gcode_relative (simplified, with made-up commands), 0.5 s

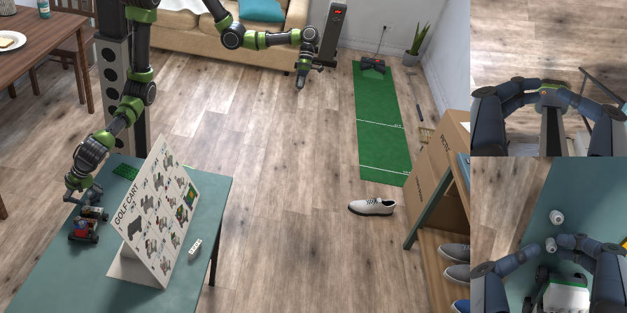R 32 -631 10, 9 6 -99, 81 57 10, 22, tips 0 -20 130, 12 19 131, -12 19 131. L 658 148 206, 0 0 -100, 5 -100 0, 20, tips 0 19 129, 12 -18 131, -12 -18 131. Base. Camera 699 -1509 1142, -13 75 -64, 96 25 10

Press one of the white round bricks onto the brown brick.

T1 G91 G1 X0.5 Y0.0 Z-0.4 A0.0 B0.0 C0.0 S11.9
T1 M100 (thumb) 0.0 4.6 -0.3
T1 M100 (index) 0.0 -5.1 0.1
T1 M100 (middle) 0.0 -5.6 0.1
T2 G91 G1 X0.0 Y0.0 Z0.0 A0.0 B0.0 C0.0 S20.5
